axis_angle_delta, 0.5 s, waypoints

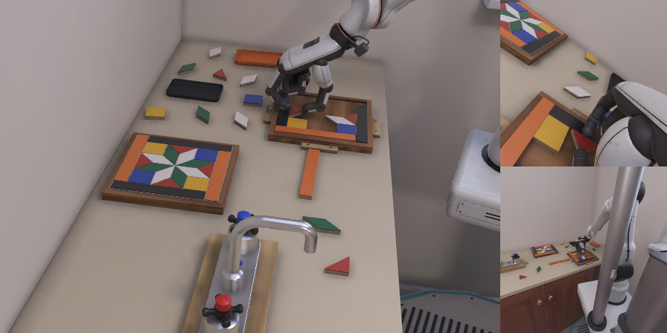R 567 69 21, -1 4 -100, 97 26 0, 11, tips 25 44 154, 25 89 156, 9 63 89, -14 60 80, -31 59 73. Base. Camera 167 1438 768, 29 -79 -54, -92 -39 7

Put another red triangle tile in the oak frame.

position: 0.1 0.0 0.0; rotation: -0.63 0.48 0.61 0.2; gripper: 1.5; thumb: 0.0 -0.3 0.0; index: 0.0 0.2 0.0; middle: 0.0 -0.1 0.7; ring: 0.0 -0.2 0.6; little: 0.1 -0.2 0.4
base: 0.0 0.0 0.0
